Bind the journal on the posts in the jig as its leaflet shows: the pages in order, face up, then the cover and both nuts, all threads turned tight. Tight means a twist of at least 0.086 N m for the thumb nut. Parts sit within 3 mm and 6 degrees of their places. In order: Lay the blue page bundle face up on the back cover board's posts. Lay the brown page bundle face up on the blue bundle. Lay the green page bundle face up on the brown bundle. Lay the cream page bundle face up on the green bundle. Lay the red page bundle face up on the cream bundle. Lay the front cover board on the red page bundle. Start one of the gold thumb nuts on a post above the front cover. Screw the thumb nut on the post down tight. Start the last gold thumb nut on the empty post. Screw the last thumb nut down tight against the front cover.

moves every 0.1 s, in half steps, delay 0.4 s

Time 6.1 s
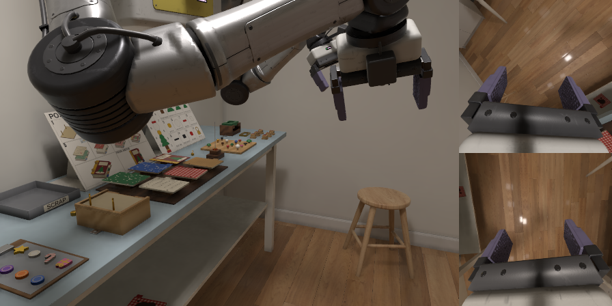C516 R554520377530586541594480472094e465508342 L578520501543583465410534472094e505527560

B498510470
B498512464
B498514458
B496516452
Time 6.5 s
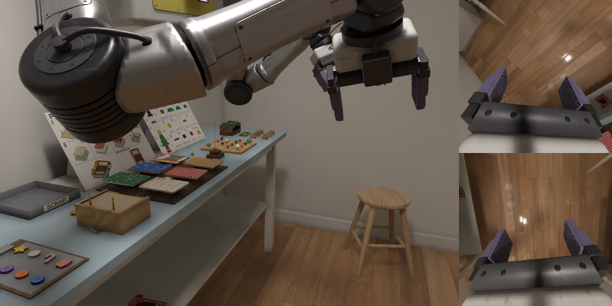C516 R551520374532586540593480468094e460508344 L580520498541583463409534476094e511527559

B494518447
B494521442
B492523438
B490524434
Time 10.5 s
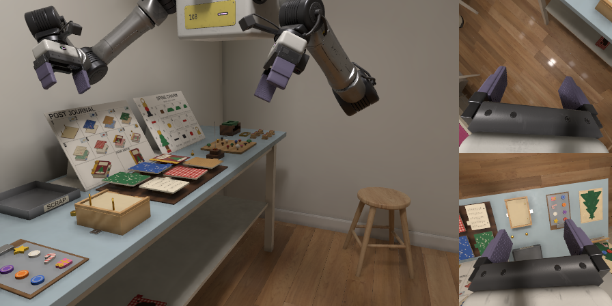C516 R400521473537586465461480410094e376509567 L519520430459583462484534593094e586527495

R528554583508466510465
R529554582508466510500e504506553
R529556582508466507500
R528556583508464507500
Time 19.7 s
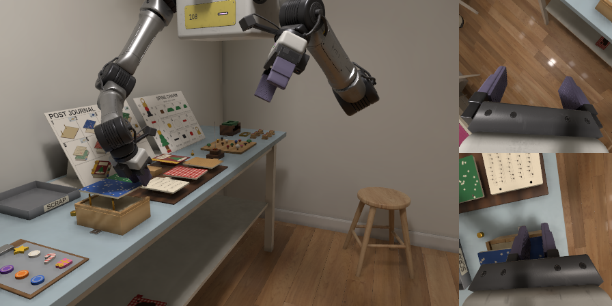C516 R437587487522585548591500458023e407521539 L519520430459583462484534593094e587526495

R500512500
R502510501
R502510501
R499510502
R499508502
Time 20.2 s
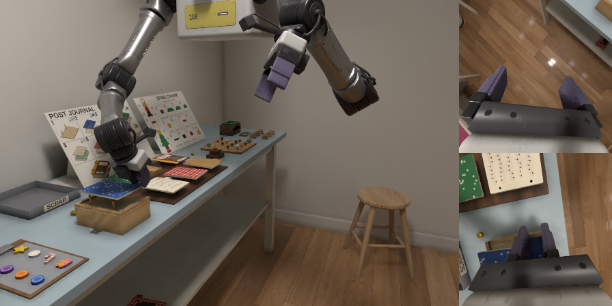C516 R437588486522585548591500458023e407521539 L519520430459583462484534593094e587526495

hold
hold
hold
R499500502503502499500
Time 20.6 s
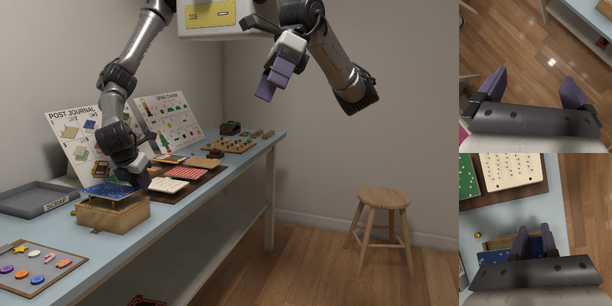C516 R437590486522585547591500459023e408521538 L519520430460583462484534593094e587526495

R498500503505502499500
hold
R500500504
R502500504503500499500
R506502501
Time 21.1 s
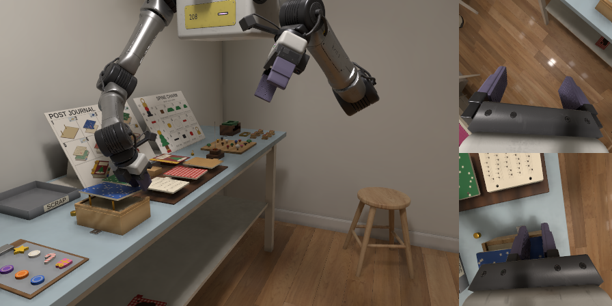C516 R436590487522585548591500458023e408521538 L519520430459583462484534593094e587526495

R508502498503500499500
R506500497504500498500
hold
R498498496
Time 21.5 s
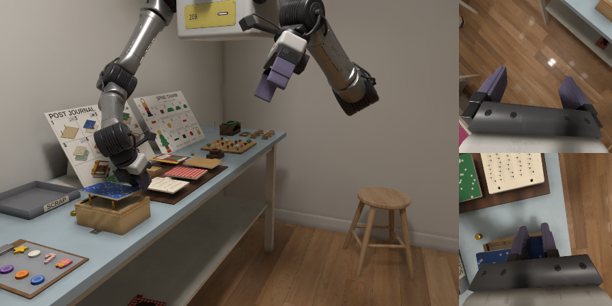C516 R436590487522584549591500458023e408521538 L519520430459583462484534593094e587526495

R497500498
R496500500503500499500
hold
R499500502
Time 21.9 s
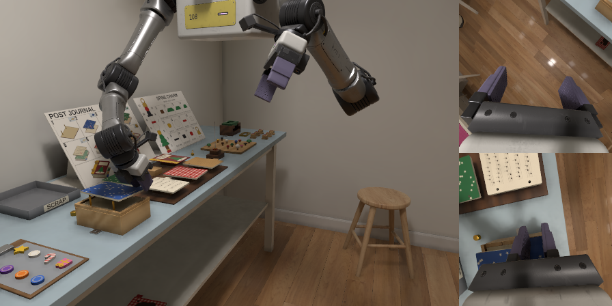C516 R437590487523583551591500458023e409521537 L519520430459583462484534593094e587526495

hold
hold
R500500500503500499500
hold
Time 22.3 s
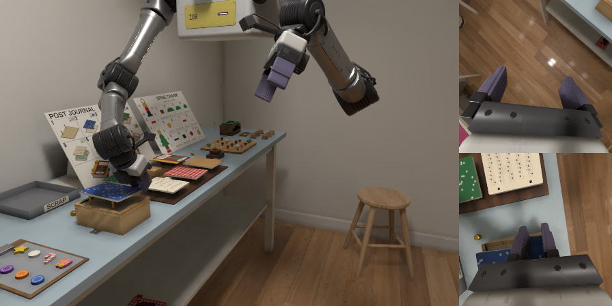C516 R437590486524582552591500458023e409521536 L519520430460583462484534593094e587526495

hold
hold
hold
R500502500504500498500
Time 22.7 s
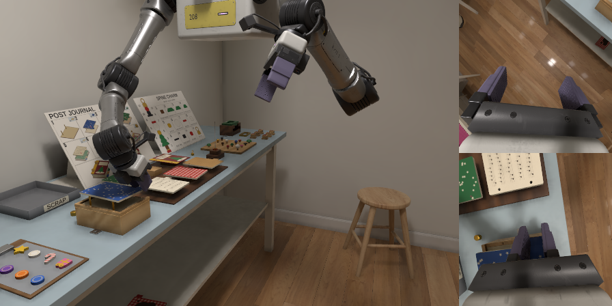C516 R437591487524581553591500458023e410521536 L519520430460583462484534593094e587526495

R498506499509500496500
R499508497512500495500
R498508499515500495500
R498508499515500495500
R498508499513500494500
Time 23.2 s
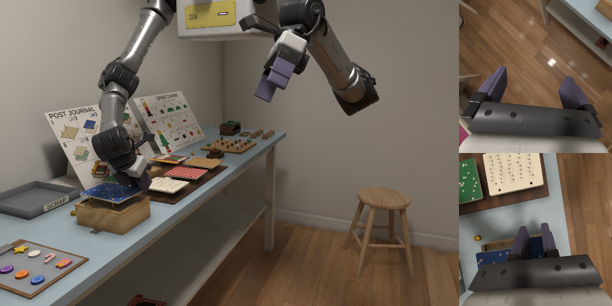C516 R437591487525580555591500458023e411520534 L519520430460583462484534593094e587526495

R498506499513500494500
R498504499510500494510
hold
R498500499503500499500 L500500500
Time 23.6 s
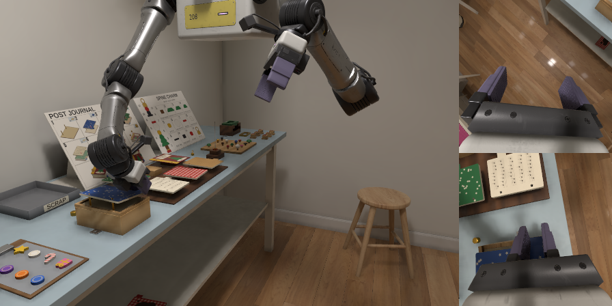C516 R437593486528573562591500458023e417518528 L519520430460583462484534593094e587526495

R498500499
hold
hold
hold
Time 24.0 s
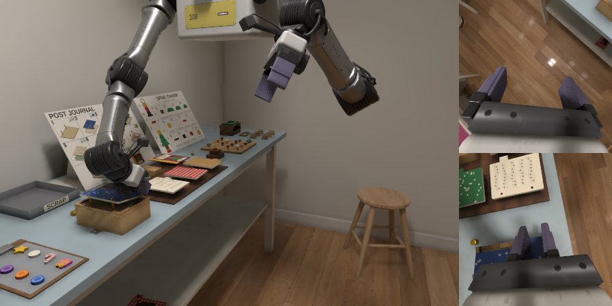C516 R437594486530570565591500458024e420517525 L519520430460583462484534593094e587526495

hold
R508492518500500500503
R516484540
R525484568499502502500
R535488583496502502500e430528591
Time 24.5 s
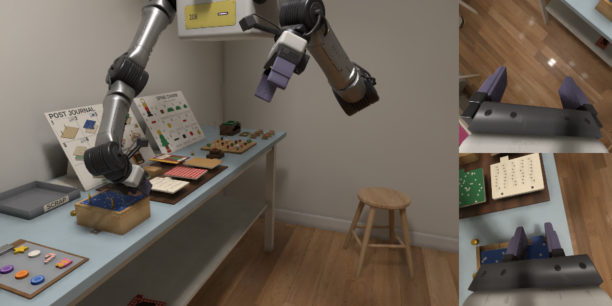C516 R436594486530569566591500458033e421517524 L519520430459583462484534593094e587526495

R539490597495500501500e433518586
R538492598495502501500
R540494598496502502500
R540496598497502501500
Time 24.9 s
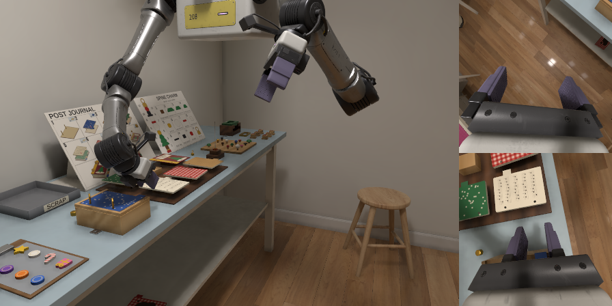C516 R442590499529571564591501458036e408523540 L519520430459583462484534593094e587527495

R540496595496502500500
R539498597495500501500
R540498595496500502500
R540498595496502502500e498510575
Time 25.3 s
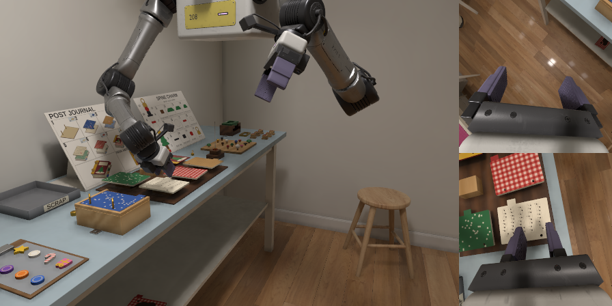C516 R449589517528574561590501457036e401526554 L519520430459583462484534593094e587527495

R538500594495502501500
R539500597495500501500
R538500594495500501500
R538500594496502502500
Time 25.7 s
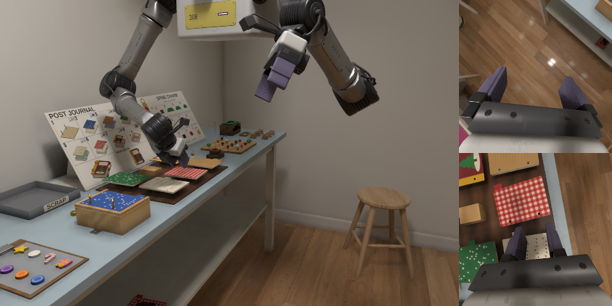C516 R459588540527577557590501456036e398529575 L519520430459583462484534593094e587527495

R538502594495502504500e509500568
R538502594494502503500e513498570
R538502594495500501500
R537504591495500501500
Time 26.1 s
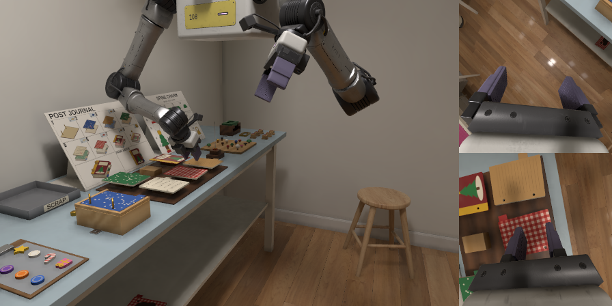C516 R468588561526580554590500456036e398529590 L519520430459583462484534593094e587527495

R534506577494502503500
R525506563
R518506545497500501500
R512506528497500501500
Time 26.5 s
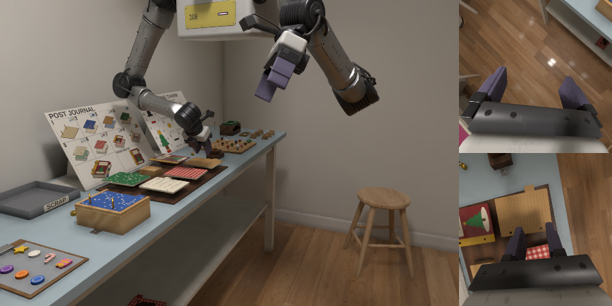C516 R475589579525582551589500455036e400529601 L519520430459583462484534593094e587526495

R505504512
hold
hold
R500500500
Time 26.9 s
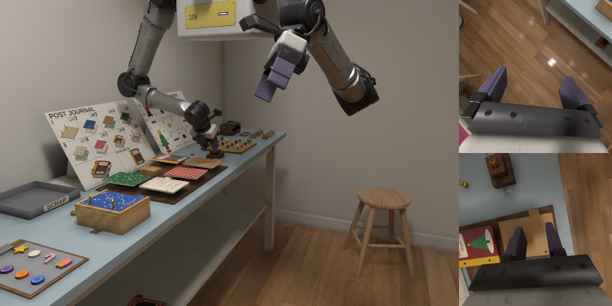C516 R481591592524585547589500454036e403527610 L519520430459583462484534593094e587526495

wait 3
R506514513
R513526529
R518532541500498500500
R519536543
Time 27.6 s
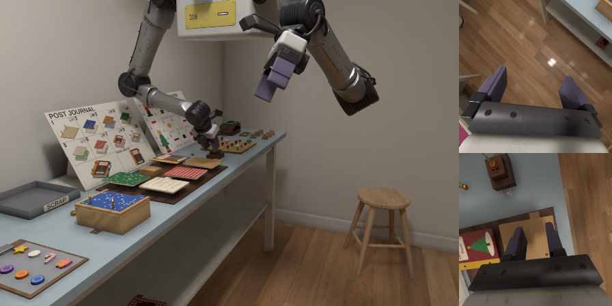C516 R481591592524585547589500454036e403527611 L519520430459583462484534593094e587526495

R515536534
R511534525
R506528513
R503520506
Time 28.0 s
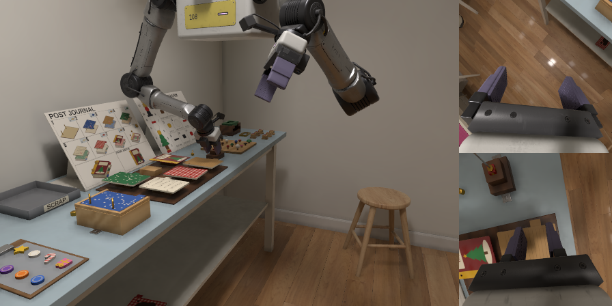C516 R484596599524585548589500455036e406528613 L519520430459583462484534593094e587526495

R501510503
hold
hold
R500500500500500500464
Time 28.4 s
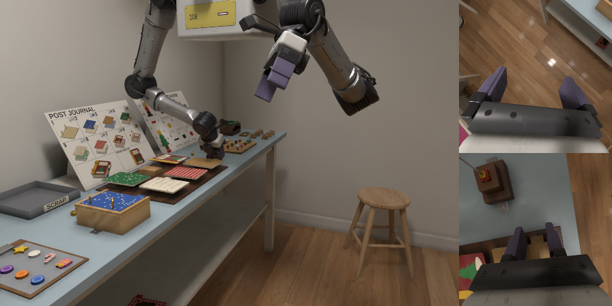C516 R486603604524585548589500455036e408529614 L519520430460583462484534593094e587526495

hold
hold
hold
hold
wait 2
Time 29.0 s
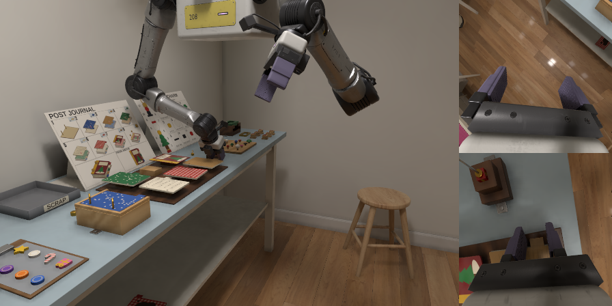C516 R486604604524585548589500455036e409529614 L519520430459583462484534593094e587526495

hold
R493484484e494496503
R485470466
R471466442
R463468421
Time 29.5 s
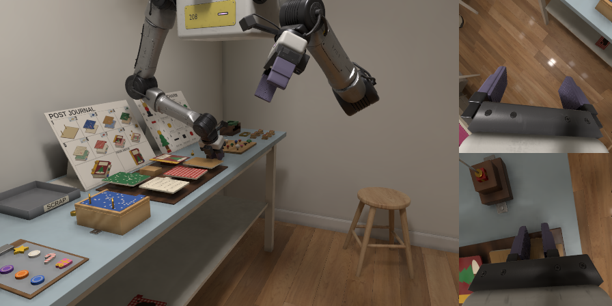C516 R486604604524585548589500455023e409529614 L519520430459583462484534593094e587526495

R458472409500498500500
R458478409
R457482408
R457482408e482500452
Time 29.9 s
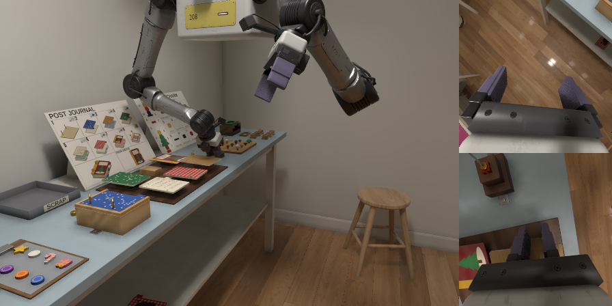C516 R482598595524585548589500455023e404528609 L519520430460583462484534593094e587526495

R457484408
R457486408500498500500
R454488404
R458488406
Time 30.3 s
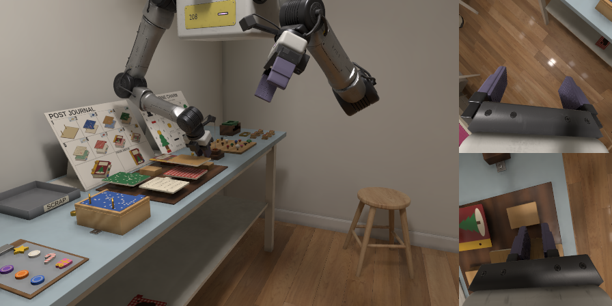C516 R473594577523585548590500456023e400529601 L519520430460583462484534593094e587526495

R457490408
R457490408499498502500e494494443
R455490407e497494442
R457490408e496492440
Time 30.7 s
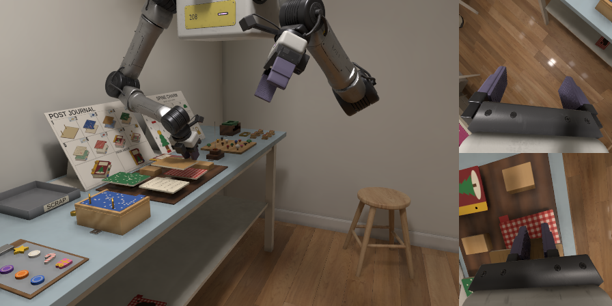C516 R463590557523585548590500457023e396528588 L519520430459583462484534593094e587527495

R456492405e498488436
R455492407500498500500e502486434
R455494407e504484433
R455494407e505484431
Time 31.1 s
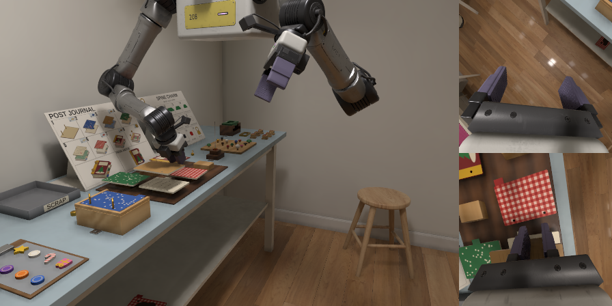C516 R454588536522585548590500457023e394527575 L519520430460583462484535593094e587527495

R458494406e510482432
R458496409497498501500
R463500421
R468502435
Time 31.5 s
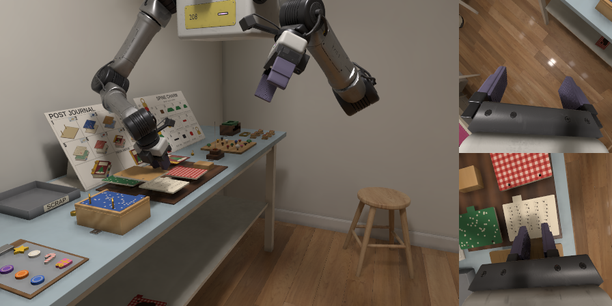C516 R444587516522584549591500458023e394524561 L519520430460583462484534593094e587526495

R480502456
R488504472
R493504489
R498502496
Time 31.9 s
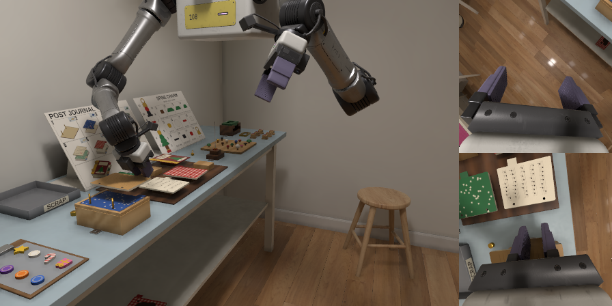C516 R434586497522585548591500459023e397519546 L519520430460583462484535593094e587527495

hold
hold
hold
hold
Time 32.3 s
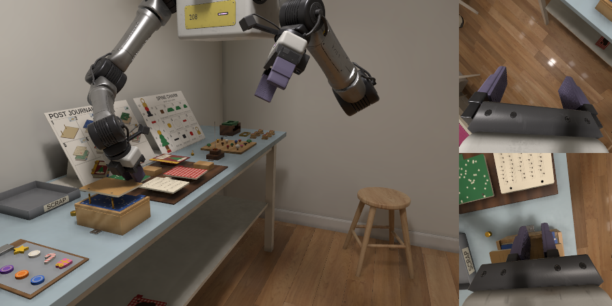C516 R431587490522585548591500459023e399517540 L519520430460583462484534593094e587527495

hold
R500506500502498501500
R500512500
R503512499
R500510500
R500510500
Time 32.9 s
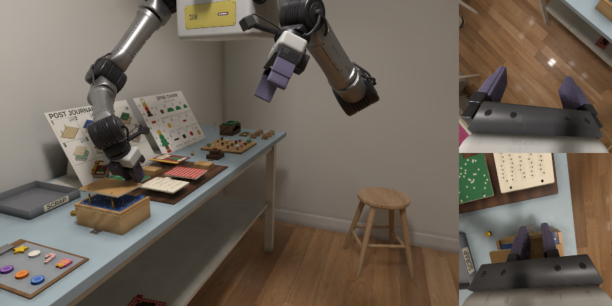C516 R431587490522585548591500459023e399517540 L519520430459583462484534593094e587527495

R500512500
R500508500
hold
hold
